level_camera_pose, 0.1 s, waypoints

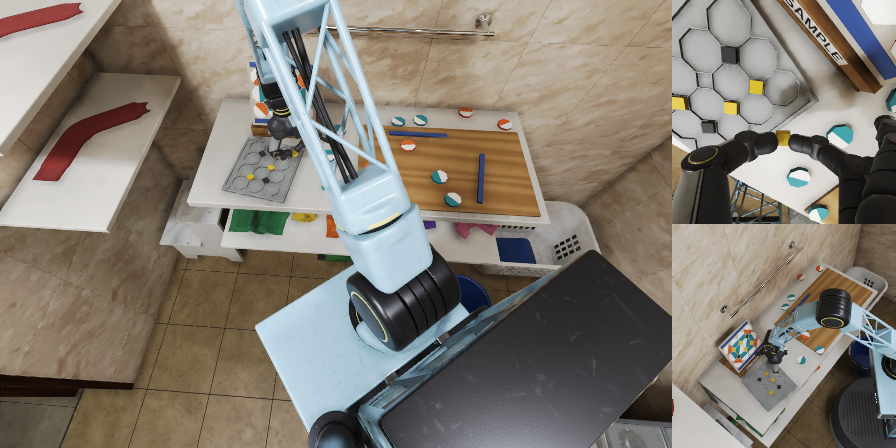R -138 786 703, 5 100 3, 82 -5 57, 11, tips 0 -19 158, 30 117 163, 0 15 161, -30 117 163. Camera 853, 0 88 48, 100 0 0
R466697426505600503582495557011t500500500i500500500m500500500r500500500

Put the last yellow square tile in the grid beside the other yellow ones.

R451699423505600503583495555000t500502498m500497499r500499501
